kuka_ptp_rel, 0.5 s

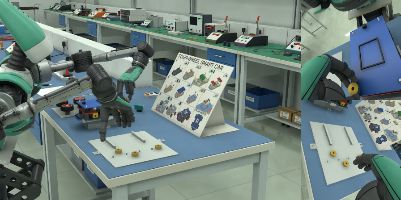R joints 99 98 -60 111 125 -82 -43, 432 -368 138, 0 0 -100, 50 87 0, 96, tips 15 -21 118, 21 114 119, 4 115 121, -12 116 117, -27 111 98. L joints 112 31 -80 71 128 -109 -93, 533 113 112, 0 -1 -100, 81 59 0, 18, tips 14 -31 124, 24 -63 125, 6 -64 125, -10 -43 56, -22 -42 51. Torso joints 113. Base. Camera 335 -1601 583, 17 95 -27, 98 -18 -1

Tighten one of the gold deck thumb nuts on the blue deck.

R: PTP_REL {A1 0.02, A2 -0.01, A3 0.03, A4 -0.11, A5 0.04, A6 -0.07, A7 -0.06}
L: PTP_REL {A1 1.92, A2 18.89, A3 -2.06, A4 24.15, A5 -6.20, A6 32.06, A7 47.39}
L: GRIP(27.0)
L: SET_thumb({thumb_x -0.2, thumb_y 7.8, thumb_z 0.9})
L: SET_index({index_x 0.3, index_y -5.5, index_z 0.3})
L: SET_middle({middle_x 0.0, middle_y -6.5, middle_z 0.7})
